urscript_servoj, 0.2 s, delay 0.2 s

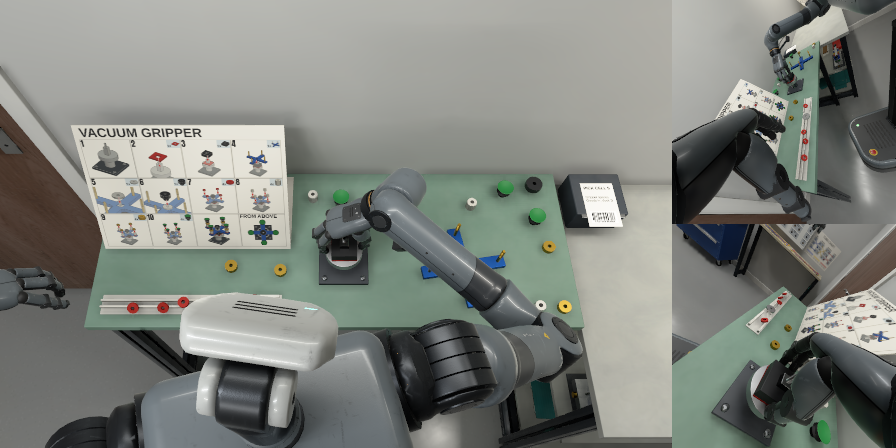R joints -2 49 -14 130 70 -75 -37, 417 -185 95, 1 -1 -100, 25 97 -1, 60, tips 17 8 124, 27 85 125, 6 85 125, -13 40 64. L joints -35 71 48 129 117 -86 -49, 347 377 272, -1 1 -100, -33 94 1, 96, tips 17 13 122, 29 -106 123, 6 -107 125, -18 -107 121. Torso joints 749. Camera -39 -46 1141, 43 -12 -89, -25 -97 0
servoj([-0.0355, 0.8587, -0.2497, 2.2650, 1.2220, -1.3015, -0.6539]) # right
rq_move(95) # right
set_thumb([0.017, 0.008, 0.124]) # right
set_index([0.027, 0.085, 0.125]) # right
set_middle([0.006, 0.085, 0.125]) # right
set_ring([-0.013, 0.040, 0.064]) # right
servoj([-0.6052, 1.2378, 0.8302, 2.2555, 2.0415, -1.4970, -0.8619]) # left
rq_move(0) # left
set_thumb([0.017, 0.013, 0.122]) # left
set_index([0.029, -0.106, 0.123]) # left
set_middle([0.006, -0.107, 0.125]) # left
set_ring([-0.018, -0.107, 0.121]) # left
set_torso([0.749])

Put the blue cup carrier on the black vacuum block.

servoj([-0.0271, 0.8683, -0.2307, 2.2847, 1.2404, -1.3198, -0.6339]) # right
rq_move(96) # right
set_thumb([0.016, 0.009, 0.124]) # right
set_ring([-0.013, 0.040, 0.067]) # right
